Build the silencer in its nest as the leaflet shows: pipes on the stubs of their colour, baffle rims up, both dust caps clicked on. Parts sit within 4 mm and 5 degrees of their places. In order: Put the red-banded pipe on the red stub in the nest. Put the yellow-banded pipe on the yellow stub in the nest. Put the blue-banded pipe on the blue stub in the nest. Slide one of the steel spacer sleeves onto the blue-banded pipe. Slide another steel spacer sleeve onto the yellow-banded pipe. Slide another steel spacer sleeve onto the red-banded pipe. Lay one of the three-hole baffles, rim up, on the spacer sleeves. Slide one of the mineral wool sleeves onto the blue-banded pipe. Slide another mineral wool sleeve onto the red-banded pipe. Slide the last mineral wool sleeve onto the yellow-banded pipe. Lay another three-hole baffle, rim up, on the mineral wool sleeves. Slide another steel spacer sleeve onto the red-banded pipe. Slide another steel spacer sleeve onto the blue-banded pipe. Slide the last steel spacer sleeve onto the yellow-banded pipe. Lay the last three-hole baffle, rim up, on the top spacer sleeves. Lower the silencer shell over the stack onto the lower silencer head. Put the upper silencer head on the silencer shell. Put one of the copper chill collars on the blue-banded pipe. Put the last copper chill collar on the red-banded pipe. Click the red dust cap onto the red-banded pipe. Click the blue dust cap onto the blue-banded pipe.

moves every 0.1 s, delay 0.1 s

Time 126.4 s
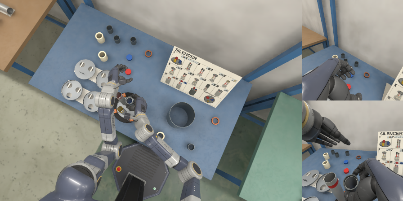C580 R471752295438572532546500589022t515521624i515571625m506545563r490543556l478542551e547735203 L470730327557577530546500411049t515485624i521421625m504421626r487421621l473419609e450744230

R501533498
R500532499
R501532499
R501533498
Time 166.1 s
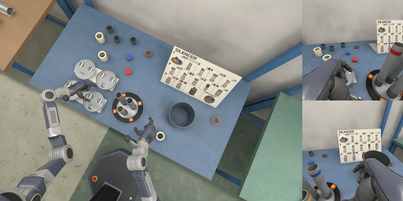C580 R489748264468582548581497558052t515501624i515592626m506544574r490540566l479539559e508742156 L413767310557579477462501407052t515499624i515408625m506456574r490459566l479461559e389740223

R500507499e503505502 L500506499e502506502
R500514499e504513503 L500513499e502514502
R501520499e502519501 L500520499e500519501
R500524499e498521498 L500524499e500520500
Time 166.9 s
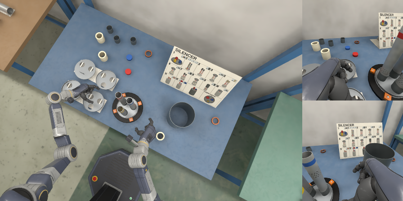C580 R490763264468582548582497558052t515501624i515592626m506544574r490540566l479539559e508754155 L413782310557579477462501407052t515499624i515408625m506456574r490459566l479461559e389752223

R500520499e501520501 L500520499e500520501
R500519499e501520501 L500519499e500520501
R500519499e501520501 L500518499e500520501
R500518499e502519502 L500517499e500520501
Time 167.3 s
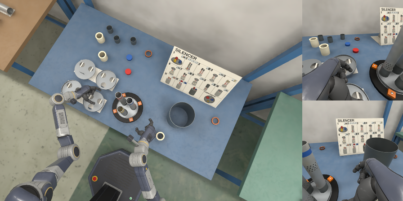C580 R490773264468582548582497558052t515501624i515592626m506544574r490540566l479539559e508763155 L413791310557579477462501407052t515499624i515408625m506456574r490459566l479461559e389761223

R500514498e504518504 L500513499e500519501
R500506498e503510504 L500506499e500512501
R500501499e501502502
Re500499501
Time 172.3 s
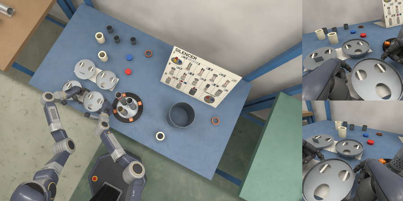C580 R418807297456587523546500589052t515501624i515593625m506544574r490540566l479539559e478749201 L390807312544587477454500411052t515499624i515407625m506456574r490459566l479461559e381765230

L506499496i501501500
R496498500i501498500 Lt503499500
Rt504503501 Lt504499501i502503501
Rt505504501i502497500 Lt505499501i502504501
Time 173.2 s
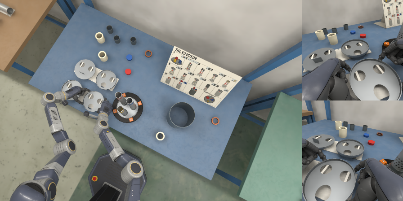C580 R418807298456587522546500589055t512499624i514594625m506544574r490540566l479539559e476748202 L391806311544587478455500411054t512500624i513406625m506456574r490459566l479461559e381766229

R499459498t509507501e513493506 L507461496t504482501i503519501m500500497
R502451498t509507501i502495501 L509453496t505485501i503517501m500500497r500500497l501500497
R503446498t510507501i502495501 L511450495t506488501i503514501m500500497r500500497
R504446498t510508501 L512449495t506489501i503512501m500500497l501499498
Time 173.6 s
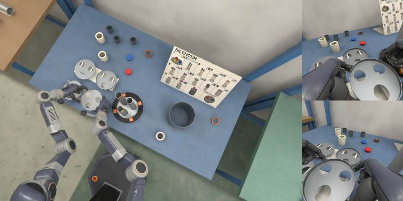C580 R419789297456587523546500589055t513499624i515594625m506544574r490540566l479539559e483746203 L392788311544587478455500411050t510497625i513408625m506456570r490459562l479461556e382765231

R504446498i502494501 L513448496t507490501m500500497r500500497l500500498
R505445498t511508501e508482511 L513448495m500500497l500500498
R508446498t511509501e510480511 L516449494t507489501i503513501m500500497r500499497l500500498
R512448497 L521450494t507488501i503514501m500500497l500499498
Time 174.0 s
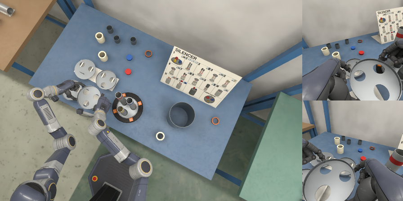C580 R423767297456587523546500589055t513499624i515594625m506544574r490540566l479539559e488741206 L396766310544587478455500411051t510497625i513408625m506456566r491459559l479460553e383761236

R518451495i502493501 L527453493i503515501
R523454494t512510501 L532456492m500499498r499499499l500499499
R530460494 L538462491l500499499
R535467493e524491499 L544468490
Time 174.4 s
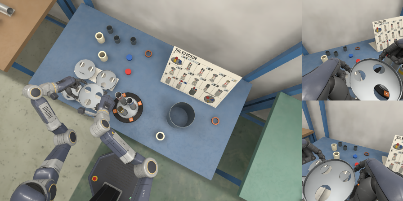C580 R433747295456587523546500589054t514500624i515594625m506544574r490540566l479539559e494736209 L407746309544587478455500411051t510497625i513408625m506455563r490458557l479459551e385755243

R541477491t512511501i501492501 L550478488
R545486491 L554487488
R547492491t512512501 L556493488
R546496491 L555496487
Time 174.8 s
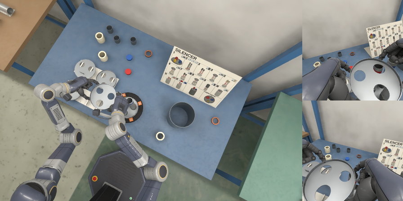C580 R454739292456587523546500589054t514499624i515593625m506544574r490540566l479539559e506735205 L427739306544587478455500411051t510497625i513408625m506455563r490458556l478459551e394753245

R543498491e524506483 L552499488
R537501492t512513500i501492501e521505484 L546502489
R522507495t512513500i501491501 L531508491t509488501r500499499
R508512497 L516512493
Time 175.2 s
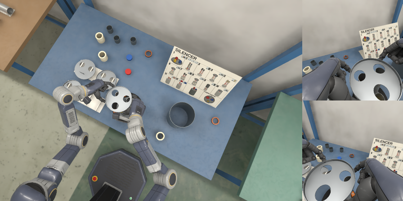C580 R473739288456587523546500589054t515500624i515593625m506544574r490540566l479539559e517738198 L446739302544587477454500411051t510497625i512408625m506455563r490458556l478459551e402754242

R499509499i502491501 L507508495
Rt512513501
Ri502491501
Ri501490501
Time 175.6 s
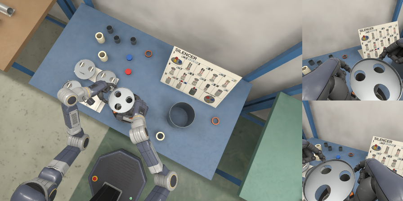C580 R475742288456587523546500589053t515500624i515593625m506544574r490540566l479539559e518741195 L447742302544587477454500411051t511497625i513408625m506455563r490457556l478459551e403756240

Rt512514501 L505499496500500500500
R496503499502500502500 L505501495501500501500
R496507498502500503500 L505503494502501502500
R495505498501500503500
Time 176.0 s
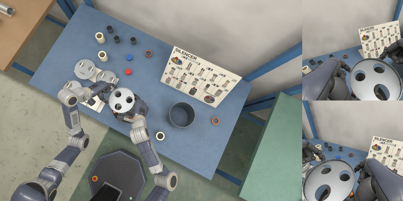C580 R475744288455586523546500589053t515501624i515593625m506544574r490540566l479539559e518742194 L448743302543588478455500411051t511497625i513408625m506455563r490457556l478459551e403756240

R495500499 L505500495
hold
hold
R495500499 L504501495
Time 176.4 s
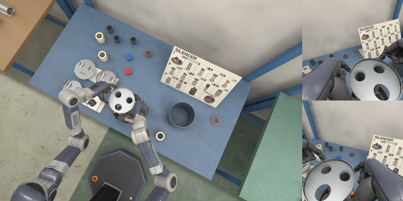C580 R475745288454585524546500589053t515501624i515593625m506544574r490540566l479539559e518744193 L448744302542588479455500411051t511497625i513408625m506455563r490457556l478459551e402756239

R495502499t512514500i502490500 L504503495
R495504499 L505505495
R495506499 L505507496
Ri502490501
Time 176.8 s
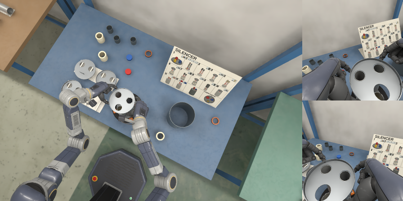C580 R475746287454585524545500589052t515501624i515593625m506544574r490540566l479539559e518745192 L448746301542588479455500411051t511497625i513408625m506455563r490457556l478459551e402757238

hold
R495499500
L504499495
R495500500i502489502 L504501495
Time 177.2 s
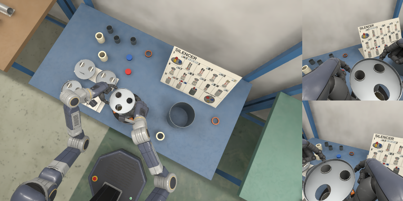C580 R475747287454585524545500589052t515501624i515593625m506544574r490540566l479539559e518745192 L448746302542588479455500411051t511497625i513408625m506455563r490457556l478459551e402758238

R495507500t512514501 L504508495t509488501i502514501
R495515499 L505515496
R495519499i502489501 L505520496500501500500
R495521499 L505521495t509487501i503515501
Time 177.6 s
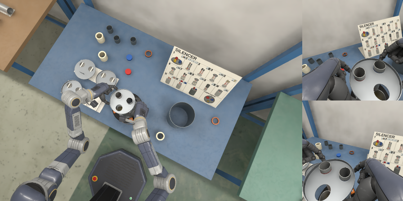C580 R475752287454585524546500589052t515502625i515593626m506544574r490540566l479539559e518747190 L448751302542588479455500411051t511497625i512408625m506455563r490457556l478459551e402760236

R494518499t504509501i501492501 L504518495t509486501
R494513500t501513501i500488501m500500497r500501498l500501498e499504496 L504513496
R495507500t502520500i501482501r500500497l501500497 L504507496
Rm500500497r500500497l501500497
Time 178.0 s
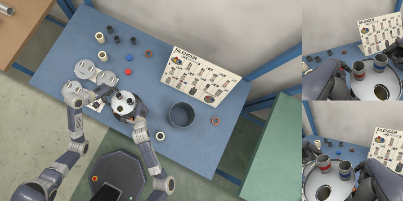C580 R475760288453585524546500589052t512502625i513593626m506544572r490540565l479539558e517751187 L448758301542588479454500411051t511497625i512408625m506455563r490457556l478459551e400763232

Rt507518500m500500497r500500497l501500497
Rm500500497r500500497 Lt507485500i503516501
R495498499
R494498499t508517500m500500497r500500497l500500498 L504500497
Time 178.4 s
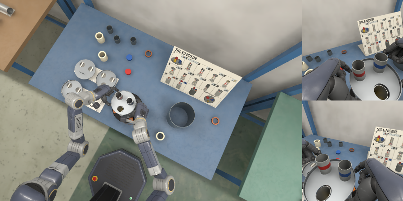C580 R475760288453585524546501589050t511503624i513592626m506544569r490540561l479539555e517751187 L448759301542588479455500411050t512497625i512408625m506455563r490457556l478459551e400763231

R494499500 L503501497499501499500t506487501i503515501
R494502500500500500500t508517500m500500497r500501497l500501498 L503504497t506490501i503512501
R494505499 L503506497t506492501i503510501
R494504499501499500500t509517500i502485500m500500497l500501499 L504505496i503509501
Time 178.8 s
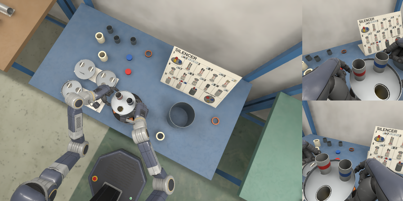C580 R474761288454586523547501588050t511503624i513591626m506544566r491540558l479540553e516751187 L447760301542588478455500411051t512498625i512408625m506455563r490457556l478459551e400764231

Rt509516500m500501498r499501499l500501499 L504501496t506490501i503511501
Ri502486500m500501498 Lt506488501i503512501
Rt509512501i502489501r499501499l500501499 Li503513501
R495500499t509507501i502495501r500501499 L504501496
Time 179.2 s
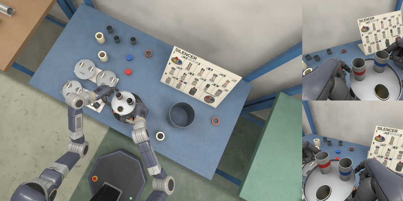C580 R474762288454586524546500589050t511503624i513591625m506545563r490541557l479541551e516752187 L447761301542588478455500411051t511498625i512408625m506455563r490457556l478459551e400764230

R495511500t508505501i502497501m500500501r500501500 L504511496
R495522500t507504501i502498501m500500502r500501501l500500501 L504523496
R495528499t508507501i502495501m500499503r500500502l500499502 L504530497
R496531499t509512501i502489501 L504532496
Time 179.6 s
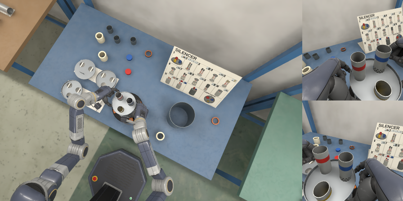C580 R474769288454586523546500589052t511502624i512593626m506545564r490542557l478542551e515754185 L447768301542588478455500411051t511498625i512408625m506455563r490457556l478459551e399766228

R496532500t509518500i503483500m501500500l501500500 L503533496
R495532500501500500500m500501498r500501499e496508493 L503533496
R495532499r500501498l500501499 L504533496500500499500
R495531499t509513501i502490501 L504532496
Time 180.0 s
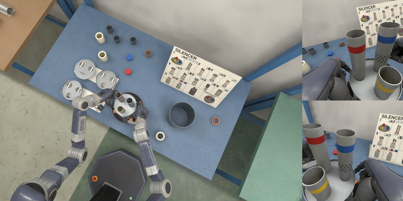C580 R474784288455586524546500589050t512503624i512590625m507545564r490543558l479541552e513759180 L447783301542588478455500411051t511497625i512408625m506455563r490457556l478459551e397769221

R495526500t509509501i502494501m500500499l500500499 L504527496t505488500i504514501
R495521500t508506501i502497501 L504522497
R495514500t507505501i502498501m500500501r500500501l501500500 L504516496
R495509500t506504501i502498501m500499503r500499502l501499502 L504510496t505491501i503511501
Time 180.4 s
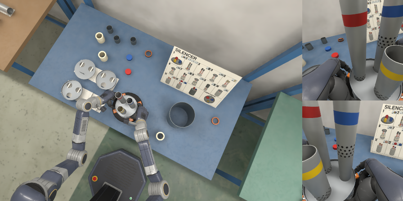C580 R474795288455586523546500589051t512502624i512592625m506545563r490543556l478542551e511762177 L447794301542588478455500411051t511497624i512408625m506455563r490457556l478459551e396771217

Rt507508501i502495501 Lt505494501i503508501
Rt508513501i503489501 Lt505496501i503506501m500500501r500500501l500500501
Rt508518500i503484500m500500499r500501499l500500499 Lt505498501i503504501m500501502r500501502l500500502
Rt509518500m500501498l500501499 Li503505501m500501503r500501503l501501503
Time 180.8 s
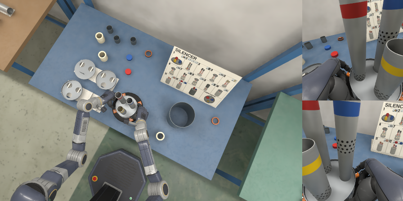C580 R474797288455586524546500589050t512502625i512591626m506544566r490542558l479541553e510762177 L447796301543588479455500411052t511498624i512407625m506455563r490457556l478459551e396772217

R496499500t506514501i502489501 L503500496t504497501i502505501r500500501l501500501
R497499499t502504501i501497501m500500501r500499500l500500501 L501500497t502499500i501502500m500499499r500500499l500500499
R499499497t500499500i500502500r500499501 L499499499t500501500i500499500m500499498
R502499496t500497500i500502500 L497499500t500503500i500498500r500500498
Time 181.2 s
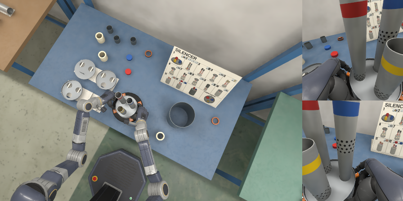C580 R474797287454586524546500589051t511503625i512592626m506545565r490542558l478541552e510762177 L447796301543588478455500411052t511498624i512407625m506455564r490458558l478459552e396772217

R505499496i500502500 L495499501t500503500i500498500r500499499
R506499496t500497500 L494499502m500500501r500500501
R505499496t501498500i501502500m500499504r500500502l501498503 L495499502t502501500i501499500m500501505l501502502
Rt503498500i502502500m500500506 L497499501t503501500i502499500m500502507r500502506l501501505
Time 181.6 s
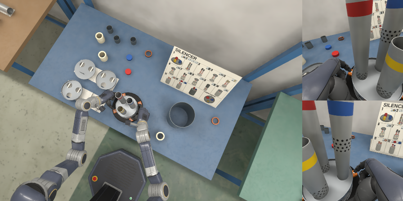C580 R476796286454586524546500589055t512499625i512594625m506544566r490542558l478541553e510763175 L445796302543588478454500411056t511501624i512405625m506455564r490458557l478459551e396771217

Rm500500506r500497504l500499502 Lt503501500m500501507r500501504
Rm500500504r500498504l500500502 Li502500500m500500505l500500503
Ri501501500m500500503 Lm500500504r500500502l500500502
R501498499t501503500i501497500r500501504l500500504 L499498500t501501500
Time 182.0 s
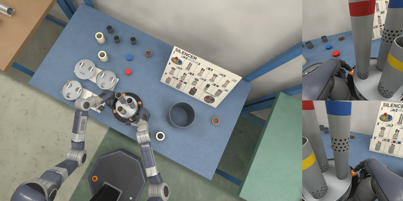C580 R477796286454586524546500589057t514498625i514596626m506544573r490539563l478539556e511763174 L445796303543588478454500411057t514502624i515404625m506457572r490459562l478460556e396771218

R507490495m500500501r500501502l500500503 L493490502m500500501r500500502l500500502
R514479492t501508501i501491501m500500498r500501500l501500500e510497495 L487480505r500500502
R518467488t500501500i500499500m500499500r499500500l501500500e514495495 L484468506500499500500r500500502
R521460485500500501500t500507500i500493500m500500499r500500499l500500499e514496493 L484460506500497499500l501500501
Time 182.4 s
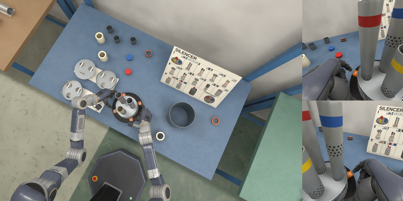C580 R481790284454586524546499589049t515503625i515590626m506544573r490541565l479539559e513763173 L441790304543588478455500411058t515503624i515404625m506457574r490459564l478460558e396770220

R526465478501500503500t500498499i500503499m500500501r500500501l500500501e512501484 L484459503500492498500r500501501
R532472471502499504500t500504500i500496500r500500501e510505474 L484461500500486497500
R535477466503499505500t500496500i500504500m500500501e507507470 L485465498500484497500
R535478465503500506500 L487468497500484497500
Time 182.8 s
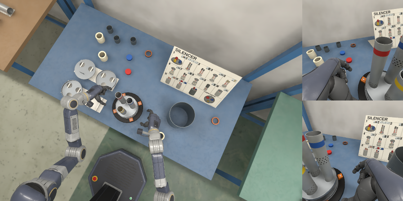C580 R493776273450583526546499589046t515505625i515588626m506544574r490540566l479539559e518763165 L434772306549586486469502405058t515503624i515404625m506457574r490460566l479461559e395769223

R535479466502500506500 L487469498500483496500
R535479467502499506500 L487469499500483496500
R536481466502499506500 L487470498500484497500
R536483465502500506500 L486469498500484497500
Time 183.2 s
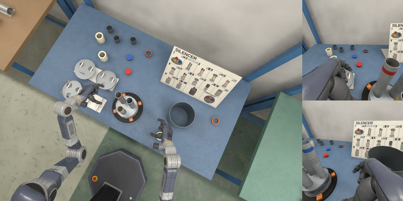C580 R509766259443577530546499589051t515502625i515591626m506544574r490540566l479539560e518767153 L428758306556583500495503400058t515503624i515404625m506457574r490460566l479461559e396769222

R537490464502500506500e500501479 L486469497500484497500
R535501466503499505500e497503479 L487469497500484496500
R524522477502499504500 L488469498500483496500
R512541488 L487470499500483497500
